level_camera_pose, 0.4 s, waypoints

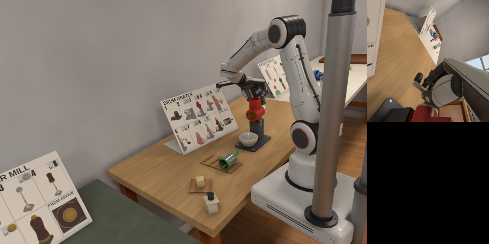R 356 498 1347, 37 92 -16, 62 -11 78, 3, tips 21 52 176, 33 77 179, 7 77 178, -14 61 79, -31 60 72. Base. Camera 1480, -4 37 93, 99 11 0
R589625587537592484562489578003t500500500i500500500m500500500r500500500l500500500 B500500500

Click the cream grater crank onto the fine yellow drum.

R589624586537592484562489578008t500497500i499503500m501503500l501500500
